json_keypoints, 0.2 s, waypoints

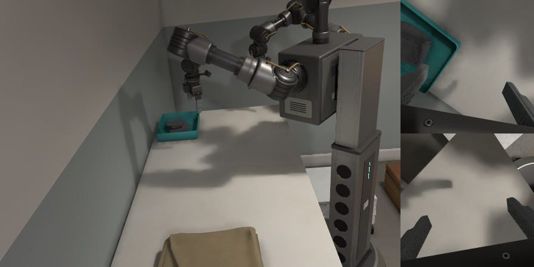R 507 -211 151, 0 0 -100, -98 -22 0, 110. L 552 243 210, 15 -7 -99, -89 44 -16, 108. Base. Camera -674 1388 867, 65 -62 -43, -72 -68 -11
{"right": {"points": [507.4, -211.3, 271.0, 570.4, -197.0, 150.8, 443.5, -225.2, 151.2]}, "left": {"points": [534.7, 251.6, 328.8, 495.6, 271.2, 200.0, 609.1, 215.3, 220.8]}, "base": [0.0, 0.0, 0.000]}

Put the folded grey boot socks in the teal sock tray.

{"right": {"points": [507.5, -210.7, 270.4, 570.5, -196.4, 150.3, 443.8, -224.6, 150.6]}, "left": {"points": [511.7, 247.2, 329.6, 469.5, 267.1, 201.8, 584.6, 213.6, 219.8]}, "base": [0.2, 0.0, 0.000]}
